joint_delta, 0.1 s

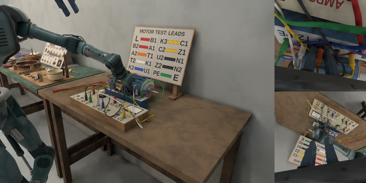R joints 124 58 -84 109 113 -87 -25, 426 -195 469, 35 34 -87, -93 19 -31, 20. L joints 69 6 -83 56 38 -84 96, 629 99 79, 41 35 -84, -67 75 -1, 19. Torso joints 454. Base. Camera 556 -858 456, 11 92 -37, 99 -11 0

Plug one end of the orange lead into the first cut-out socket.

R500500500499500500499500 L501503551466576508430501 B500500500
